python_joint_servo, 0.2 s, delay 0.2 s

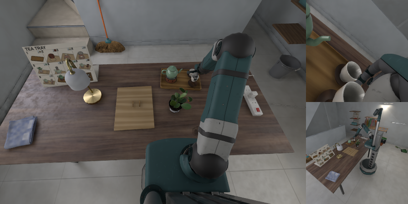R joints 14 50 98 -5 -5, 662 -140 100, -1 -5 -100, 98 -18 0, 30, tips 14 16 125, 16 77 126, 6 45 63. Torso joints 663. Base. Head 0 60. Camera 7 173 848, 50 0 -87, 0 -100 0
arm.servo_j([0.249, 0.867, 1.708, -0.079, -0.085])
arm.gripper.move(0.030)
arm.move_thumb(0.014, 0.016, 0.125)
arm.move_index(0.016, 0.077, 0.126)
arm.move_middle(0.006, 0.045, 0.063)
torso.move(0.663)
base.move(0.000, 0.000, 0.000)
head.move(0.002, 1.047)

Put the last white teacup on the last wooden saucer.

arm.servo_j([0.250, 0.870, 1.707, -0.084, -0.087])
arm.gripper.move(0.015)
arm.move_thumb(0.015, 0.027, 0.123)
arm.move_index(0.017, 0.065, 0.124)
